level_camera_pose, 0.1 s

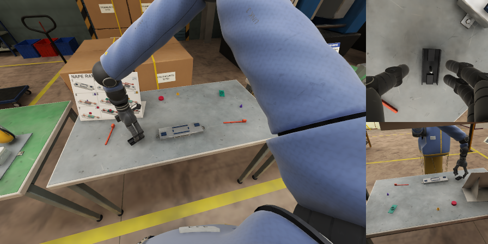R -270 572 472, 2 100 -1, 70 -2 -72, 67, tips 0 -45 177, 15 44 178, -15 44 178. Base. Camera 620, 0 72 70, 100 0 0
R432643368502600499570498428067t500500500i500500500m500500500 B500500500

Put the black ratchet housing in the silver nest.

R433644368502600499570498428066
